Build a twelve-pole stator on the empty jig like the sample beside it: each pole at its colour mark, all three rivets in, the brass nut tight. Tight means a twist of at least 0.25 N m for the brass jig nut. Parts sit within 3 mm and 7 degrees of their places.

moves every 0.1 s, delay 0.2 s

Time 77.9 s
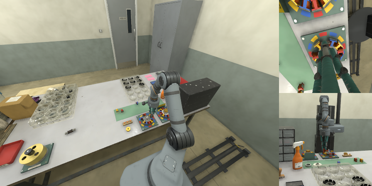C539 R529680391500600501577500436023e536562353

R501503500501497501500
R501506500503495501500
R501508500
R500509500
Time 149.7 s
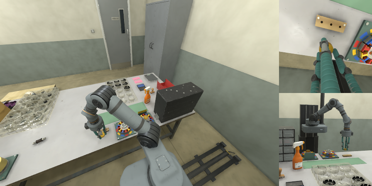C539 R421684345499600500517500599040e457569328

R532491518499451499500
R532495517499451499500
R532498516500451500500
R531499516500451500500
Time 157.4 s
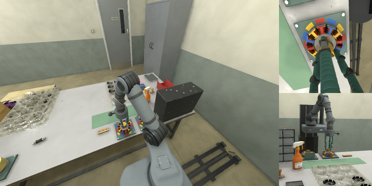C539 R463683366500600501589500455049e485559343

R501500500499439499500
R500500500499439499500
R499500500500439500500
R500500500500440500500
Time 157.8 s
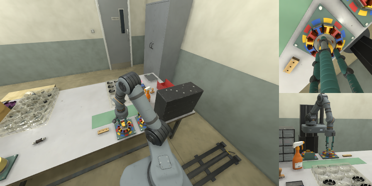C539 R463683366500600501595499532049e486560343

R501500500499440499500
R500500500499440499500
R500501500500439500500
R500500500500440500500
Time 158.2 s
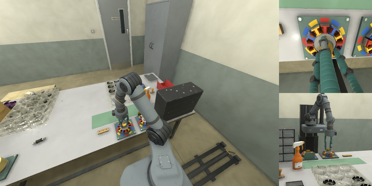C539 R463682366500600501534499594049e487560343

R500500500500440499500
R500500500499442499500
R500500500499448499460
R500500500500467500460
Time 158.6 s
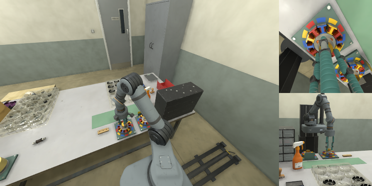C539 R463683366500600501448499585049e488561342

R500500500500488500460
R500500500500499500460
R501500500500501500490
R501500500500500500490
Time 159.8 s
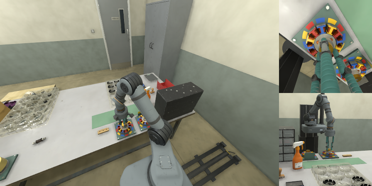C539 R463683366500600501472499596040e488561343

R501500500501561500500
R501500500501561501500e502499499
R501500500501561501500
R501500500501560501500
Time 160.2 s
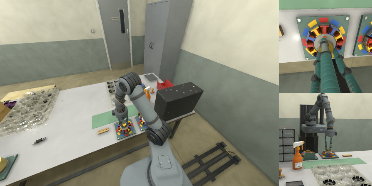C539 R463683366500600501557499582040e486560343

R500500500501560500500
R500500500501561500500
R500500500501561501500
R501500500501561501500
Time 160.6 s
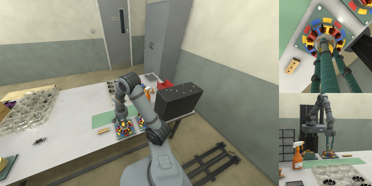C539 R463683366500600501600500507040e486560343

R501500500501561500500
R500500500501561500500
R500500500501561500500
R500500500501560500500
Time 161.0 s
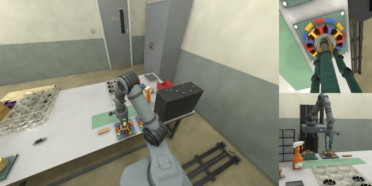C539 R463683366500600501567501426040e484559343

R500500500501560500500
R500500500501558500500
R500500500501552500500
R500500500501533500500
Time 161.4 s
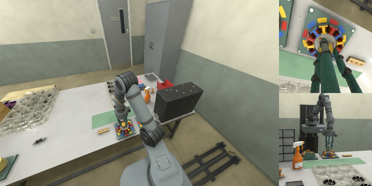C539 R463683366500600501484501401040e482558343

hold
R500499500500502500500
hold
hold
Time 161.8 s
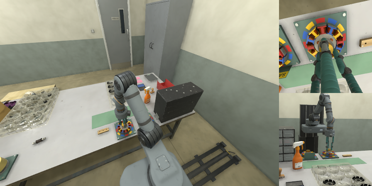C539 R463683366500600501439501421040e481558343

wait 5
R500499500500500500510
hold
hold
hold
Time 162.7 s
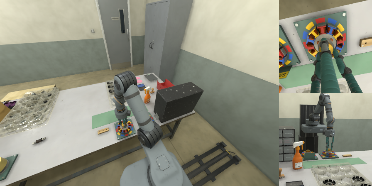C539 R463683366500600501438501421040e481558343

hold
hold
R500500500500488500500
R500500500500466500500
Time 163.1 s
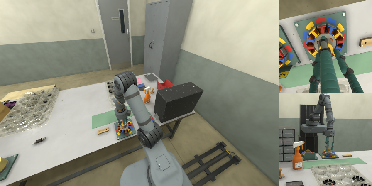C539 R463683366500600501438501421050e481558343

R501500500500449500500
R501500500500442500500
R500500500500441500500
R500500500500439499500
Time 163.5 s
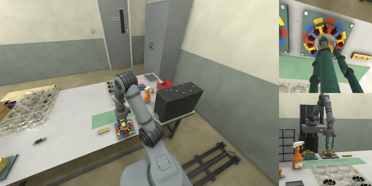C539 R464683366500600501488501401050e482558343

R500500500499439499500
R500500500499439500500
R500500500499439500500
R500500500500440500500
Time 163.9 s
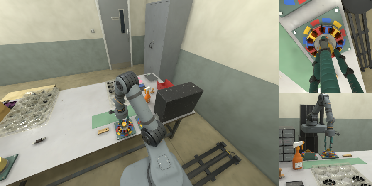C539 R463683366501600501570500428050e483559343

R500500500500440500500
R500500500499439500500
R500500500499439499500
R500500500500439499500
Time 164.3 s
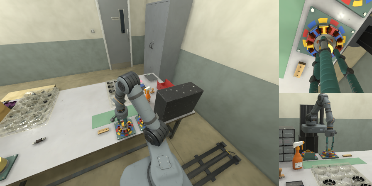C539 R463683366500600501600500510050e485559343

R500500500500439500500
R500500500499439500500
R500500500499439500500
R500500500500440499500
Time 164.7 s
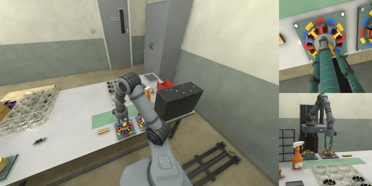C539 R463683366500600501554499584050e486560343

R500500500500440499500e505503499
R500500500499439499500
R501500500499441500500
R500500500499444500500
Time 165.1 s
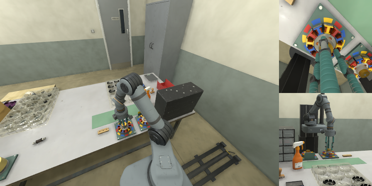C539 R463683366500600501457499590050e488561343

R499500500500457500460
R500500500500479500460
R500500500500494500460
R500500500500500500460
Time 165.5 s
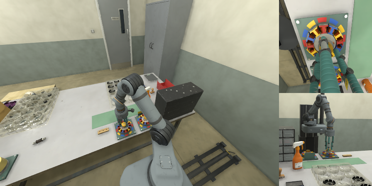C539 R463683366500600501414499551046e489562343

R501500500500501500490
R501500500500500500490
R501500500500512500490
R501500500500534500500
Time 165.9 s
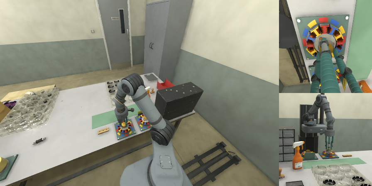C539 R463683366500600501413499550041e489562343

R500500500500551500500
R500500500500558500500
R501500500501560500500
R501500500501560500500
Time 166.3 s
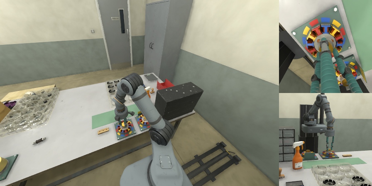C539 R463683366500600501451499587041e488561343

R501500500501561500500
R501500500501561501500
R501500500501561501500
R500500500501561500500
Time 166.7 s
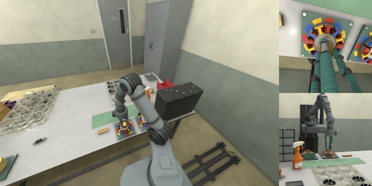C539 R463683366500600501548499588041e487560343

R500500500500560500500
R500500500501561501500
R501500500501561501500
R501500500500561500500
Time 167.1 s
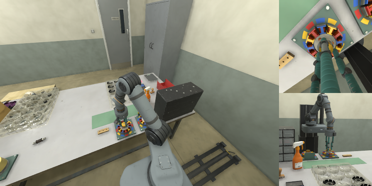C539 R463683366500600501596500529041e486560343

R500500500500560500500
R500500500501561500500
R500500500501561500500
R501500500501560500500
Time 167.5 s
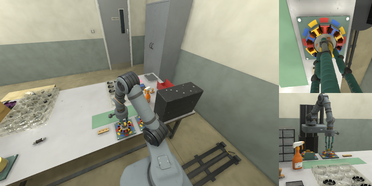C539 R463683366500600501575500434040e484559343

R501500500501561500500
R501500500501561500500
R500500500501559500500
R500500500501557500500
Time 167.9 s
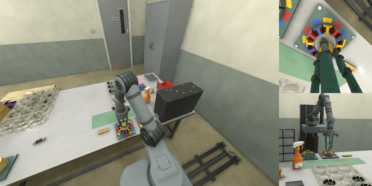C539 R463683366500600501506501400040e483559343

R500500500501543500500
R500500500501522500500
hold
hold
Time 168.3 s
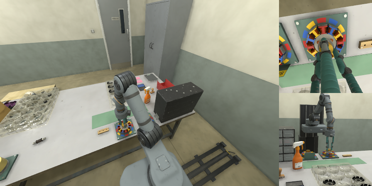C539 R463683366500600501440501420040e481558343

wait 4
R500501500
hold
hold
R500501500500500500510
R500501500500500500509
hold
hold
hold
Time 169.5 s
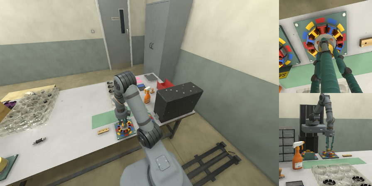C539 R463683366500600501438501421040e481558343

hold
R500500500500488500500
R500500500500466500500
R501500500500449500500e508501500
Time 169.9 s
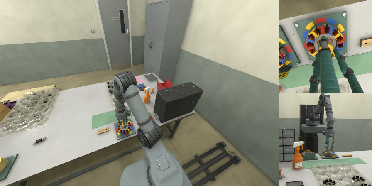C539 R463683366500600501438501421050e480558343

R501500500500442500500
R501499500500440500500
R499499500500439500500
R499500500499439500500
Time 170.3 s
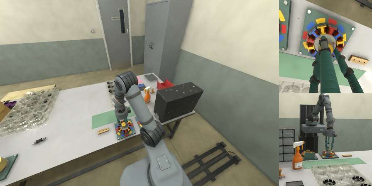C539 R463683366500600501498501400050e482559343

R500501500499440499500
R501500501499440500500
R500500500500440500500
R500500500500439500500
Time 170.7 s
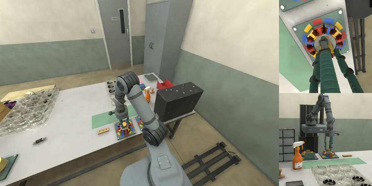C539 R463683366500600501577500437050e484559343

R500500500499439499500
R500500500499439499500
R500500500499439500500
R500500500500440500500
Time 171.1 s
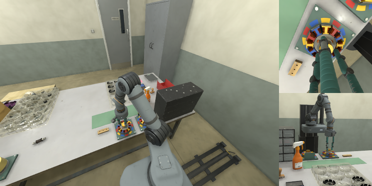C539 R463683366500600501598499521050e485560343

R501500500500440500500
R500500500499440499500
R500500500499439499500
R499500500500439500500
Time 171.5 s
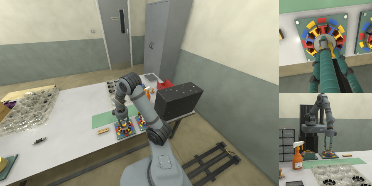C539 R464683366500600501534499594050e487561343

R500500500500439500500
R500500500499441499500
R500500500499444499500
R500500500500457500460
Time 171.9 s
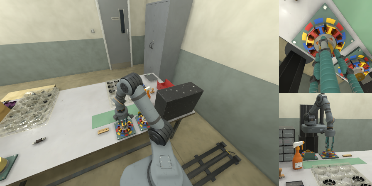C539 R463683366500600501457499590050e488561343

R501500500500479500460
R500500500500495500460
R500500500500500500460
R500500500500500500460
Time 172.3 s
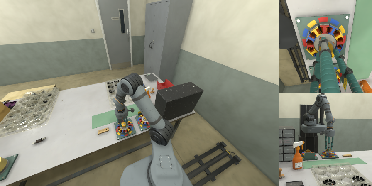C539 R463683366500600501413499550043e488561343

R500500500500500500460
hold
hold
hold
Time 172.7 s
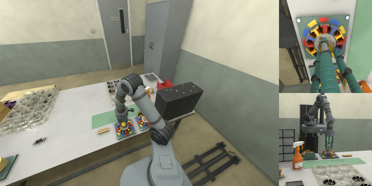C539 R463683366500600501413499550042e488561343

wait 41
R500500500500512500500
R500501500500534500500
R500501500500550500500
R500501500500558500500
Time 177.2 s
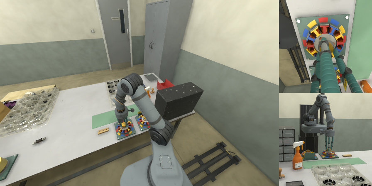C539 R463683366500600501417499555042e488561343

R500501500500560500500e501501500
R500500501501560501500
R500500501501560501500
R501500501501561501500
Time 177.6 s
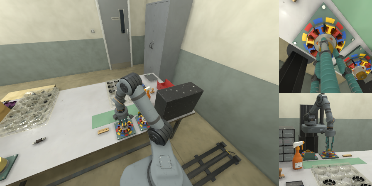C539 R463683366500600501482499598041e488561343

R501500501500561501500
R501500501501561501500
R501500500501561501500
R501500500501561501500
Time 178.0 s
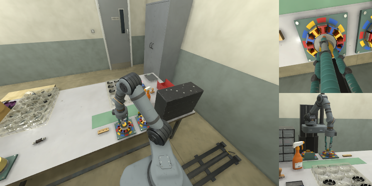C539 R463683366501600501566499576041e487561343

R501500500501561501500
R501500500501561500500
R501500500501561500500
R501500500501561500500
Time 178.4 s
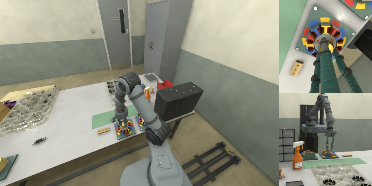C539 R463683366500600500600500495041e486560343

R501500500501561500500
R501500500501560500500
R501500500500560500500
R501500500500561500500
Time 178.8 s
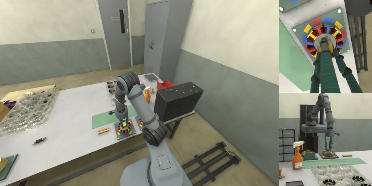C539 R463683366499600501558501419041e484559343

R500500500500560500500
R500500500500557500500
R500500500500543500500
R500500500500522500500
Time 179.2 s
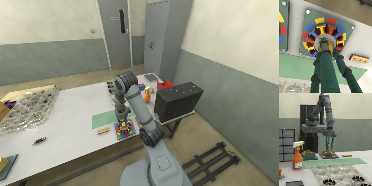C539 R463683366500600501464501407041e481558343

hold
hold
R500500500500499500510
R500500500500499500508
